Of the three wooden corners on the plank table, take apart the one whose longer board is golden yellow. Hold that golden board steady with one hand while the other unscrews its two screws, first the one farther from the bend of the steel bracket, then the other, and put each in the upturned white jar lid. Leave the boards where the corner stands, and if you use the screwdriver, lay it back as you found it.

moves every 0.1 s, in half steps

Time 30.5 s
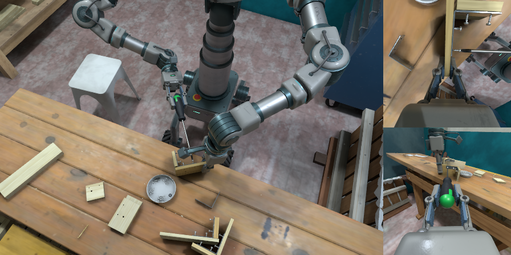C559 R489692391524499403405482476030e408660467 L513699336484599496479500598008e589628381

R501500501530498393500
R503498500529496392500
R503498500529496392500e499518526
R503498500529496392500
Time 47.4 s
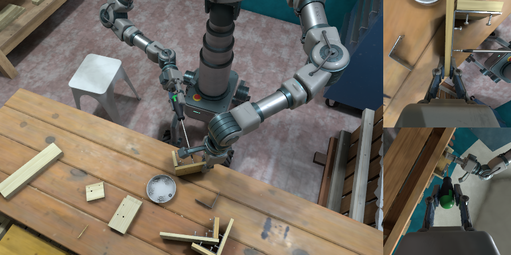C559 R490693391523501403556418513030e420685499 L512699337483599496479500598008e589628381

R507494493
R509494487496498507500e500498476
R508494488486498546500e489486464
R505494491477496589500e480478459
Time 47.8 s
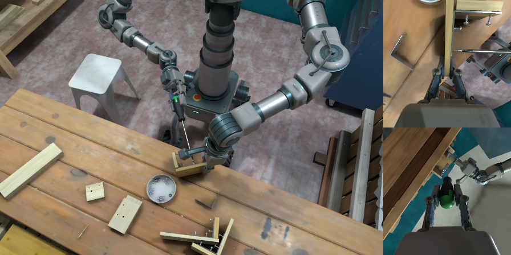C559 R490693390523500403574435517030e419684497 L513699336483599496477500597008e589628381

R504494493471496608500e478474456
R504496493470496612500e480472456
R504494493470496615500e482472457
R504496493471496614500e483472459
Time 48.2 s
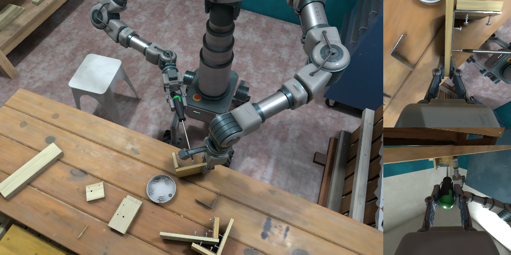C559 R490693390523500403596515523030e415679490 L513699336483598496477500597008e589628381

R504496493471496614500e485472460
R504494493470496615500e485470460
R502494494470496615500e486470461
R502494494471496614500
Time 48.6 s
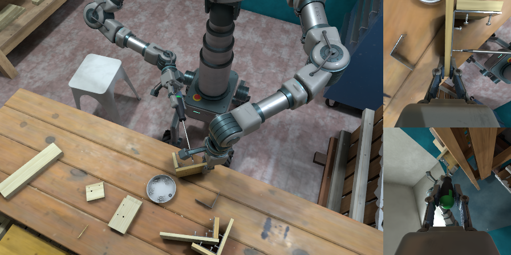C559 R489693390524500403550586512030e411673483 L513699336483598496477500597008e589628381

R504494493471498614500e492472461
R504494493469498614500e492472458
R504492493471498614500e493470459
R504492493470500612500e496472462
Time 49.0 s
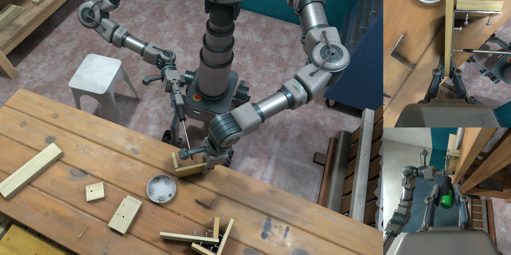C559 R489693390525501403469595493030e409668477 L513699336483598496477500597008e589628381

R504492493469498614500e499472462
R504492493467498615500e499472459
R505492494469498614500e502472459
R505492494467498612500e503472460
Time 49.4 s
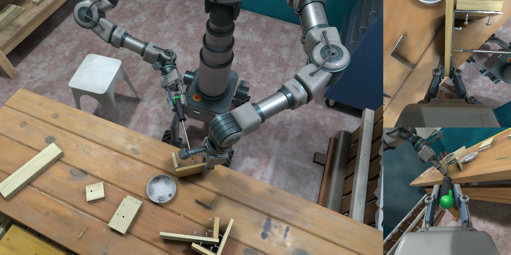C559 R489693390524502403409536478030e408662470 L513699336483598496477500597008e589628381

R505492494467496612500e505470459
R508492494466496614500e506470457
R508492494467496612500e509470457
R508492494469496614500e509468457
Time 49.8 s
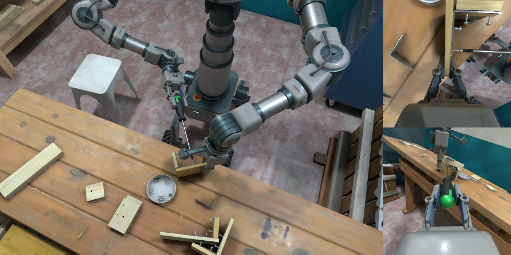C559 R490692390523501403415452479030e409657462 L513699336483598496477500597008e589628381

R505494494469496614500e512464457
R505496494469496614500e512470462
R505496494470496615500e507482477
R505496494470498615500e510480474
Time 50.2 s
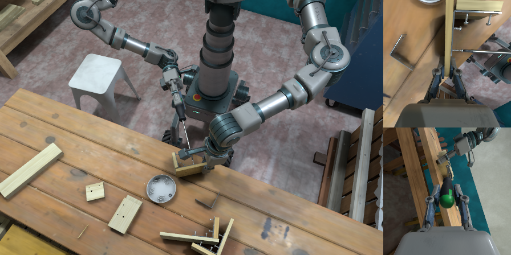C559 R490693391524501403482402494030e411652456 L513699336483598496477500597008e589629381

R502496494469498614500e516468461
R501496493470498607500
R502496491480498568500
hold
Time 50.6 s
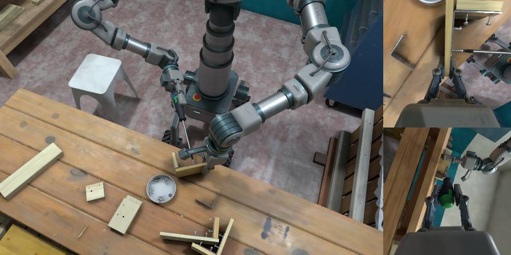C559 R490693390523502403541409508030e414647450 L513699336483598496477500597008e589628381

R502492494495498506500
hold
R501492496
R497492503
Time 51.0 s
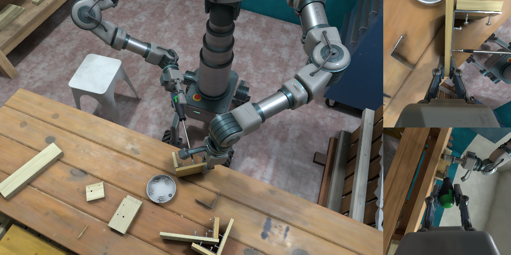C559 R490693391523502403542409508030e414647450 L513699336483598496477500597008e589628381

R494492513496496502500e494488500
R491492522496496502500e492488503
R492492525498496493500e489494509
R491496519510500455500e486510522
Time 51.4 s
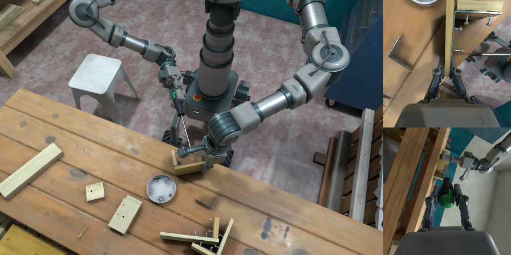C559 R489692395526501403535407509030e412645452 L512699337483599496479500598008e589628381

R493496507522500415500
R495494503526500398500e477538557
R495494503529500395500
R496496504529500392500
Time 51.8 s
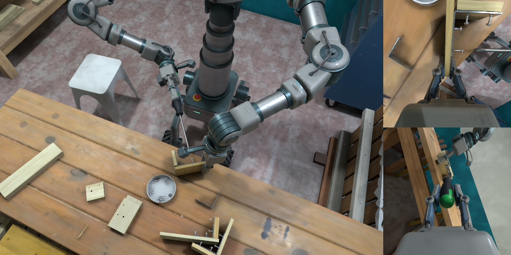C559 R488692396526500403469405492030e407652462 L512699337483599496479500598008e589628381

R496496502528500393500
R496496502528500393500
R496496502528500393500e496518526
R496496502526500392500
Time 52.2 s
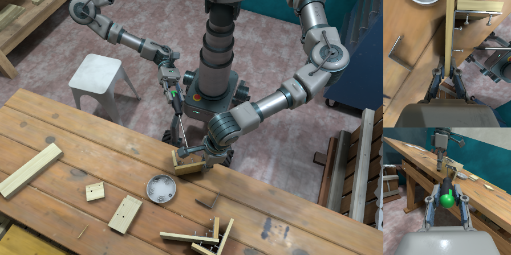C559 R486692396525499403407472476030e405657470 L512699337483599496479500598008e589628381

R497496500526500392500
R497498500528500393500e500516524
R497498500528500393500
R497498500529500392500
